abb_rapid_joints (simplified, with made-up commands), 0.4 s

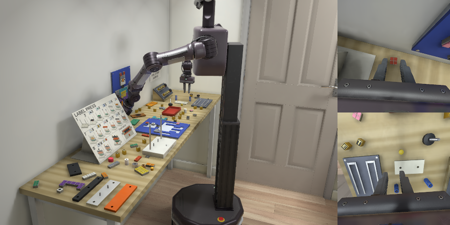R joints 74 121 -118 122 -49 -13 13, 156 -478 112, 0 0 -100, 94 -34 0, 25. L joints 78 9 -126 68 -29 -25 -41, 617 28 55, 55 -9 -83, -17 -99 0, 28. Torso joints 900. Base. Camera 224 1854 766, 3 -94 -34, -100 -3 1
T_ROB_R: MoveAbsJ [73.8,121.1,-117.7,121.8,-49.3,-13.0,13.3], v10, fine, tool0;
T_ROB_R: g_MoveTo 25.5;
T_ROB_L: MoveAbsJ [78.2,9.2,-126.0,67.7,-29.1,-24.9,-40.7], v10, fine, tool0;
T_ROB_L: g_MoveTo 28.3;
Set_torso [900.1];
Set_base [0.0,0.0,0.0];

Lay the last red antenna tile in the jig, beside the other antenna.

T_ROB_R: MoveAbsJ [73.9,121.1,-117.7,121.8,-49.3,-13.0,13.3], v10, fine, tool0;
T_ROB_L: MoveAbsJ [75.3,6.7,-125.9,62.0,-28.6,-24.0,-40.8], v60, fine, tool0;
Set_base [0.1,0.1,0.0];
